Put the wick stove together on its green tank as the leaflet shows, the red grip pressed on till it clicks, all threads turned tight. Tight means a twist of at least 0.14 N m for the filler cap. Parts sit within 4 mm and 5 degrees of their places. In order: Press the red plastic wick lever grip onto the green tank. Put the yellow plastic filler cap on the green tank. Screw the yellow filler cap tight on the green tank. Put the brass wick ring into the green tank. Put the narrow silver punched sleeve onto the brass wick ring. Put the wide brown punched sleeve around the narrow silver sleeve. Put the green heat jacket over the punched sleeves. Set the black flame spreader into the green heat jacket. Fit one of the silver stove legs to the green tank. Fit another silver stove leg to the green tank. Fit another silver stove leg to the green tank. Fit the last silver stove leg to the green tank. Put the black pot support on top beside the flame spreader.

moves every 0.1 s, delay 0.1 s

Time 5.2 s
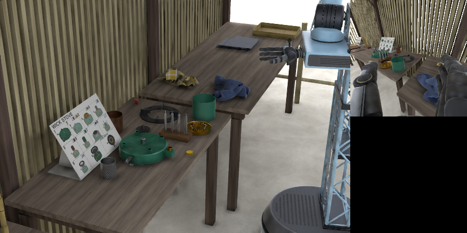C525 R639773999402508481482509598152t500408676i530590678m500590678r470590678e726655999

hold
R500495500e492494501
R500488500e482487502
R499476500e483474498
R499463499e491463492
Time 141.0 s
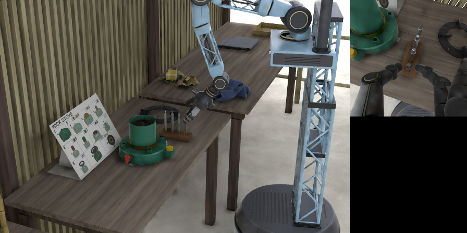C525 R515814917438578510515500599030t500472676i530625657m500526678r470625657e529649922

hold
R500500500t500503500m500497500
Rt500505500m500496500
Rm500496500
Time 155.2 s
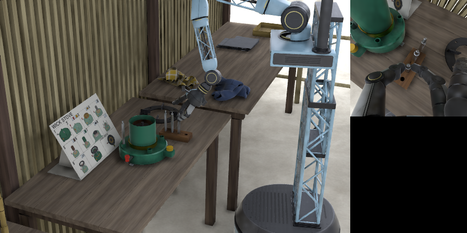C525 R505814922438578493490500599011t500480676i530620661m500515679r470625657e533652963

Rt500520490i500497502m500469482r500493506
Rt500522489i500495504m500467481r500493506
Rt500522490i500494504m500467482r500492506
Ri500496503r500492506
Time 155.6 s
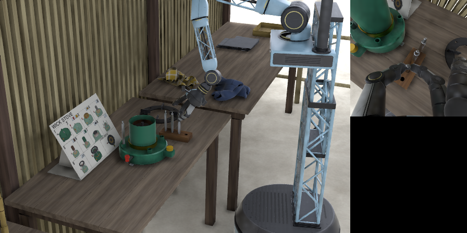C525 R505814922438578493490500599007t500482675i530614666m500513677r470619662e533652963

Rr500492506
Ri500500499r500492505
Rr500492505
R500499500
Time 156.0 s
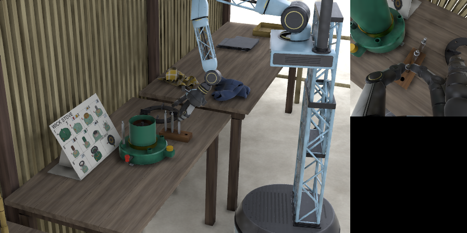C525 R505814922438578493490500599007t500482675i530608670m500513677r470610669e533652963

R500496500i500502498r500493504
R500490500
R499479500500499500500
R498469499500498500500r500497502
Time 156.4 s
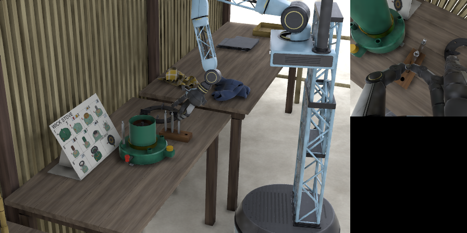C525 R505812922437578493490500599007t500482675i530602674m500513677r470602673e534650963

R493460498500494500500
R487457496500489500500e518451500
R479461493501485500500r500500499e519455502
R472469490501482500500e518467507
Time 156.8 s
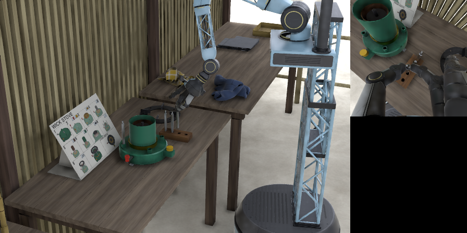C525 R502797921438578488481500598007t500482675i530602674m500513677r470599675e539633963

R466479489500481500500e514480511
R461485487500481500500r500497501e509492514
R458491486500481500500e505503518
R456496484500481500500e502513523
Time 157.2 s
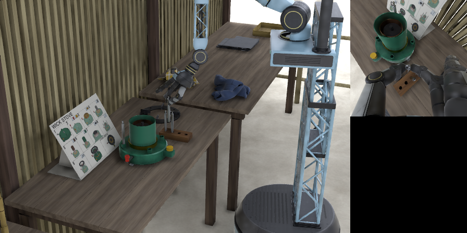C525 R489787916443578474457498590007t500482675i530602674m500513677r470599674e545624966

R454499484500481500500
R453501484500481501500
R456503485500481501500
R458505485500482501500
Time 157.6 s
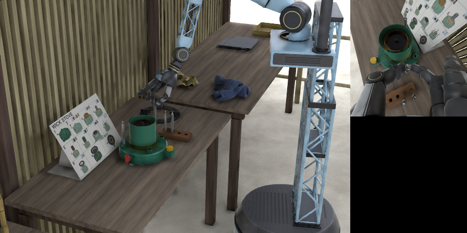C525 R470786909452578461434497575007t500482675i530602674m500513677r470596676e545632976

R460508487500484501500
R463511488500484501500e498565531
R470512490499487500500e497554518
R479509493499491500500e497539508
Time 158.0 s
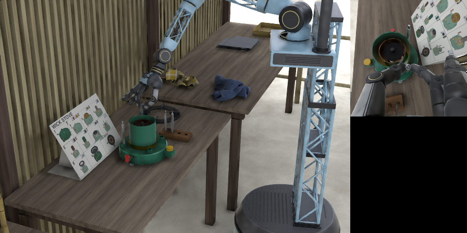C525 R454790903463579451417496556007t500482675i530602674m500513677r470596676e544654990

R489506495499495501500e498523503
Re500509502
hold
hold
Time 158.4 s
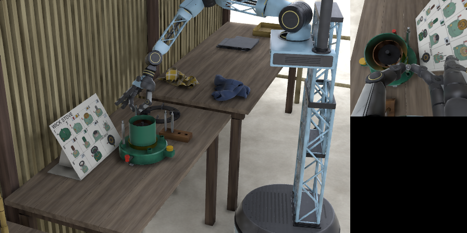C525 R448793901467579447413496548007t500482675i530602674m500513677r470596676e543665991

hold
hold
R500500500
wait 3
R500500501
R500501503
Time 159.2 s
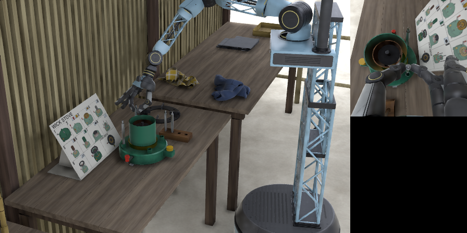C525 R448793901467578447413496549007t500482675i530602674m500513677r470596676e543665991

R500502505499500499500
R499502506
R499502507
R500502506499500499500
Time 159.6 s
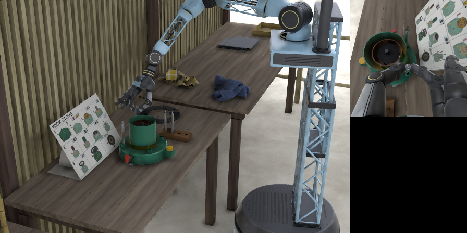C525 R448793902468578447413497549007t500482675i530602674m500513677r470596676e544667993

R501502506
R500502505
R500504502
R500506499
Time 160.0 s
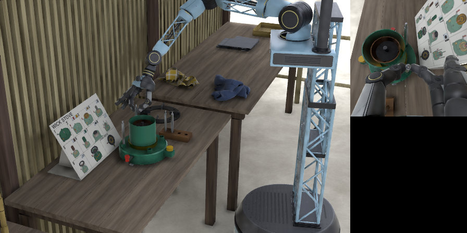C525 R448794905468578446413498549007t500482675i530602674m500513677r470596676e545670995

R500506499
R500505500
R500505501
R500505500
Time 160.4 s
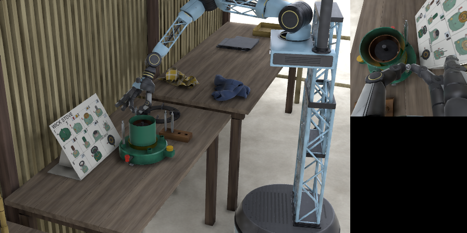C525 R448797905468578446413498549007t500482675i530602674m500513677r470596676e544672995

R500505500
R501506500
R501506500
R500506500
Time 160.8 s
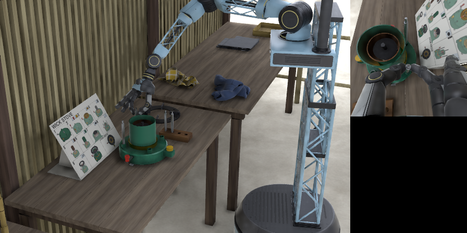C525 R448799905468578446413498549007t500482675i530602674m500513677r470596676e544674995

R500505500
hold
hold
hold
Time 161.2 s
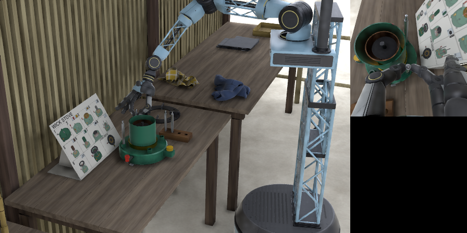C525 R448801905468578446413498549007t500482675i530602674m500513677r470596676e544675995

R500500500t500519492i500506497m500472486r500499501
R500499500t500508497i500502499m500488495r500499500
Rt500499500i500499500m500499500r500500499
Ri500497502m500501500r500501500
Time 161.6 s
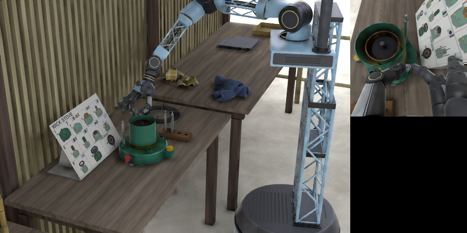C525 R448801905468578446413498549008t500482675i530605672m500513677r470595676e544675995

Rt500499500r500501500
Ri500497502
Rt500498500i500504498m500503500r500505498
Rt500493500i500509494m500508500r500510494
Rt500490500i500516489m500511500r500517490
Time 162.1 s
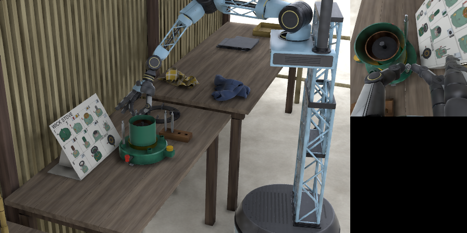C525 R448801905468578446413498549012t500480675i530601675m500515678r470597676e544675995

Rt500493500i500512492m500508500r500519488
Rt500497500i500515488m500504500r500515490
R500499500t500501500r500512491
R500495500r500507494
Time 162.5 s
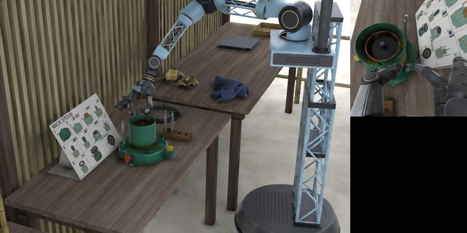C525 R448801905468578446413498549030t500472675i530615665m500525678r470617664e544675995

R500490500i500506495
R502479501500501500500r500502498
R505472502500502500500t500499500m500501500r500503497
R512472505500507500500
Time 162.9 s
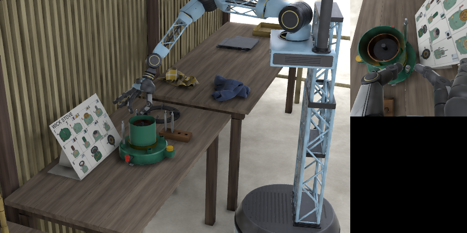C525 R448797905468578446413498549029t500473675i530625657m500525678r470622660e544671995

R521481507500511499500
R527491509500515500500
R531499511500517500500
R533503513500518499500
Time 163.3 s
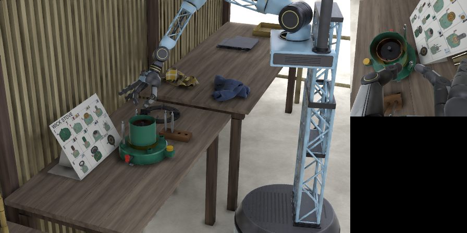C525 R456788908460578451421498562030t500472675i530625657m500526678r470622659e546652992

R532503513500518499500
R532504512500518500500e495468466
R532505512500518500500
R531506511501518499500
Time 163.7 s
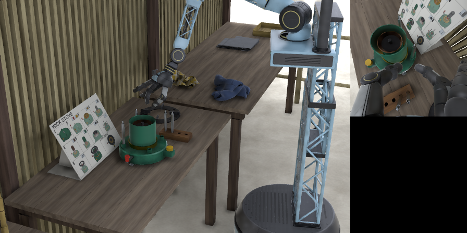C525 R469789914449577462440499580031t500472675i530625657m500526678r470622659e545636981

R530508512501519499500
R530509511501519499500
R530510511501518500500
R529512511501518500500
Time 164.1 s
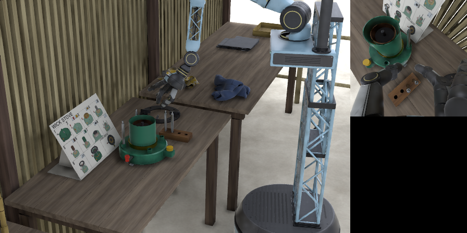C525 R482792919441578477464500593031t500472675i530625657m500526678r470622659e543631971

R529514510500518499500
R528514509500518499500
R525514508501517500500
R519511505501513500500
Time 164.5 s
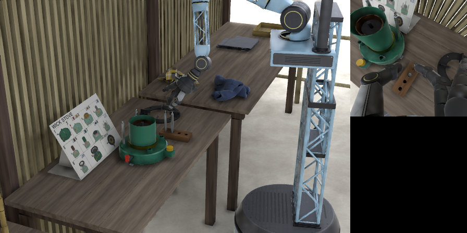C525 R494797924438578493489500599031t500472675i530625657m500526678r470622659e540634967

R512508503500508500500
R505504501500504500500
R502503500
hold
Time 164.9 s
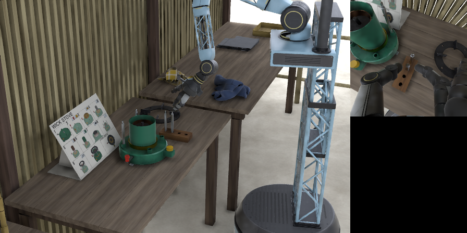C525 R499800926437578501503500600031t500472675i530625657m500526678r470622659e538638965

hold
hold
hold
R499503500
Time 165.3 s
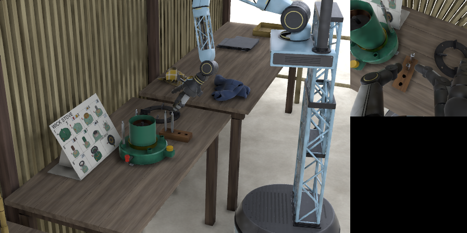C525 R499800926437578502503500600031t500472675i530625657m500526678r470622659e538638964

R498508500
R496515499
R494520499
R494524499
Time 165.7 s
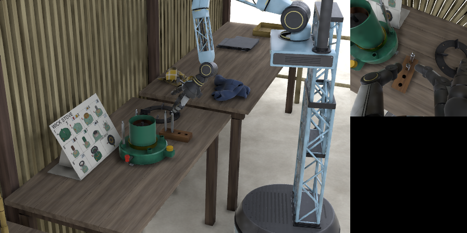C525 R498804926437578502503500600031t500472675i530625657m500526678r470622659e536642964

R494523500
R497517500
R498511500
hold
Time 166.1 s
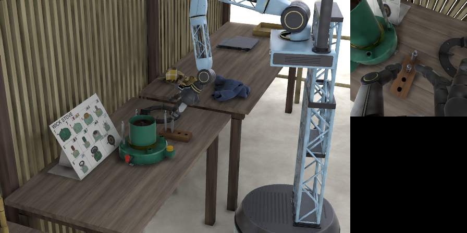C525 R496813926437578502503500600031t500472675i530625657m500526678r470622659e534651964

R499501500
hold
Rt500502500m500497500r500503497
Rt500504500m500496500
Rm500496500
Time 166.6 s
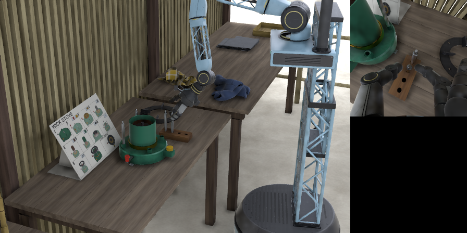C525 R496814926437578502503500600030t500472675i530625657m500526678r470622659e533652964

Rt500504500m500496500r500503497
Rt500504500m500496500
Rm500496500
Rt500504500m500496500
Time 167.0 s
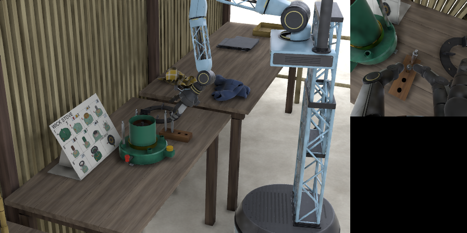C525 R496814926437578502503500600021t500477675i530625657m500521678r470621660e533652964

Rm500496500
Rt500504500m500496500
Rm500495500
Rt500504500m500495500
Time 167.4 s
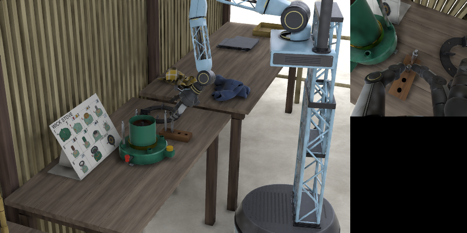C525 R496814926437578502503500600013t500480675i530625657m500516678r470621660e533652964

Rt500503499i500499500m500493497r500503497
Rt500512495i500496503m500481491r500500499
Rt500520491i500493506m500469483r500496503
Rt500521490i500492506m500467482r500494505
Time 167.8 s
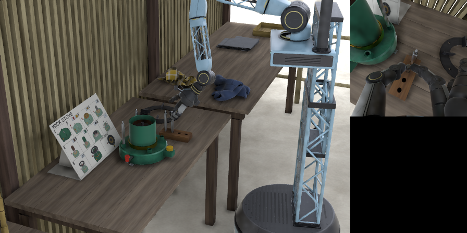C525 R496814926437578502503500600009t500482675i530623658m500514678r470620661e533652964

Rt500522490i500492506m500467482r500494504
Rt500521490i500492506r500496503
Ri500492505r500496502
Ri500492505r500494504
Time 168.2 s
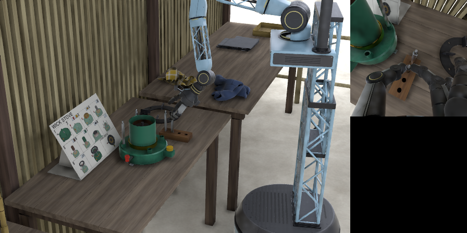C525 R496814926437578502503500600007t500483675i530614665m500514677r470611668e533652964

R500498500i500492505r500496503
R500494500i500492505r500494503
R501486499i500492505r500497502
R501475497i500491504r500499500e505473493
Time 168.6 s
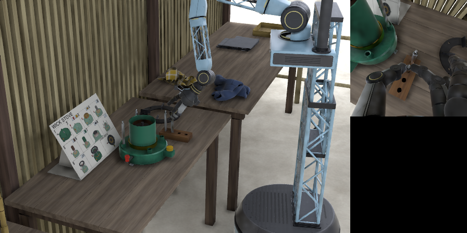C525 R496813926437578502503500600007t500483675i530605671m500514677r470606671e534651964

R503467490500501500500i500494503r500497501e506466486
R505465480500502499500i500496502r500498501
R508467469501504499500i500498501r500496502
R510471461501505500500r500496502
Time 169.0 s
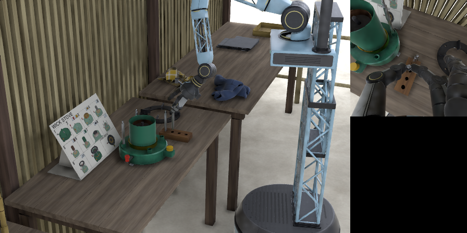C525 R497801921437578502504500600007t500483675i530596676m500514677r470602673e536639959

R510475454501505500500
R507479452501505499500
R502482450501505499500r500497501
R497487449501506500500
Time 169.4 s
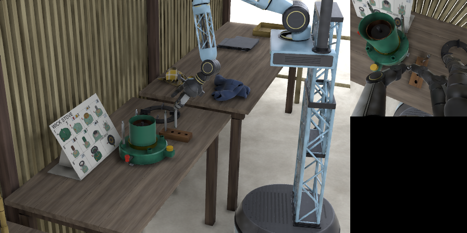C525 R500790904438578507511499599007t500483675i530595676m500514677r470598675e536629942

R490491449501506500500
R483496450501505500500r500498501
R476500453501505499500
R471504457501505499500
